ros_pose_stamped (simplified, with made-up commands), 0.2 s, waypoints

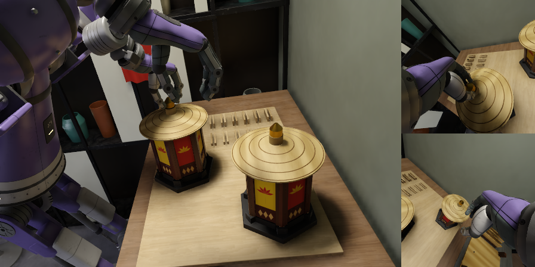R 463 -219 375, 0 0 -100, 98 18 0, 34, tips 15 22 124, 21 72 125, 4 71 125, -12 72 122. L 380 10 254, -1 1 -100, -72 -69 0, 23, tips 15 -28 124, 24 -66 125, 7 -66 125, -10 -40 66. Base. Camera 510 -646 564, -8 84 -54, 99 0 -15
right_pose: {position: {x: 0.4634, y: -0.2187, z: 0.3745}, orientation: {x: 0.641, y: 0.767, z: 0.000, w: 0.001}}
right_gripper: {position: 0.0344}
right_thumb: {thumb_x: 0.0146, thumb_y: 0.0223, thumb_z: 0.1239}
right_index: {index_x: 0.0209, index_y: 0.0718, index_z: 0.1252}
right_middle: {middle_x: 0.0041, middle_y: 0.0715, middle_z: 0.1249}
right_ring: {ring_x: -0.0124, ring_y: 0.0723, ring_z: 0.1217}
left_pose: {position: {x: 0.3802, y: 0.0097, z: 0.2544}, orientation: {x: -0.920, y: 0.391, z: 0.004, w: 0.002}}
left_gripper: {position: 0.0230}
left_thumb: {thumb_x: 0.0154, thumb_y: -0.0279, thumb_z: 0.1242}
left_index: {index_x: 0.0241, index_y: -0.0662, index_z: 0.1248}
left_middle: {middle_x: 0.0066, middle_y: -0.0657, middle_z: 0.1250}
left_ring: {ring_x: -0.0098, ring_y: -0.0404, ring_z: 0.0658}
base: {forward: 0.0000, left: 0.0000, turn_left: 0.000}

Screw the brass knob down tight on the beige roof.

right_pose: {position: {x: 0.4634, y: -0.2189, z: 0.3747}, orientation: {x: 0.641, y: 0.767, z: 0.001, w: 0.002}}
right_gripper: {position: 0.0346}
right_thumb: {thumb_x: 0.0146, thumb_y: 0.0220, thumb_z: 0.1239}
right_middle: {middle_x: 0.0041, middle_y: 0.0718, middle_z: 0.1247}
right_ring: {ring_x: -0.0124, ring_y: 0.0720, ring_z: 0.1217}
left_pose: {position: {x: 0.3806, y: 0.0095, z: 0.2544}, orientation: {x: -0.909, y: 0.417, z: 0.001, w: 0.002}}
left_gripper: {position: 0.0165}
left_thumb: {thumb_x: 0.0154, thumb_y: -0.0317, thumb_z: 0.1243}
left_index: {index_x: 0.0241, index_y: -0.0632, index_z: 0.1248}
left_middle: {middle_x: 0.0066, middle_y: -0.0624, middle_z: 0.1250}
left_ring: {ring_x: -0.0098, ring_y: -0.0404, ring_z: 0.0659}
base: {forward: -0.0001, left: -0.0001, turn_left: 0.000}
